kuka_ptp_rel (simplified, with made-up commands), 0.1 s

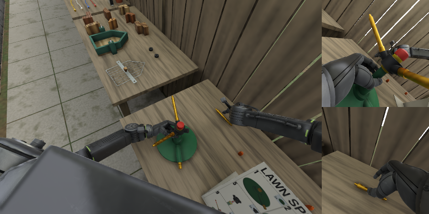R joints 74 31 -117 83 22 -52 142, 605 -163 77, 27 31 -91, 77 -64 1, 18, tips 12 18 104, 12 60 106, 5 37 62, -8 34 55, -18 32 50. L joints 0 29 -35 85 141 -40 -35, 390 38 99, -19 -98 -4, -98 19 -1, 16, tips 13 -25 104, 19 -54 105, 5 -54 105, -9 -36 47, -18 -35 43. Torso joints 841. Base. Camera 121 22 698, 52 19 -83, 33 -94 0

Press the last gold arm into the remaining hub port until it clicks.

R: PTP_REL {A1 -0.86, A2 0.39, A3 0.47, A4 -0.55, A5 -1.58, A6 1.31, A7 1.05}
R: GRIP(17.9)
L: GRIP(1.1)
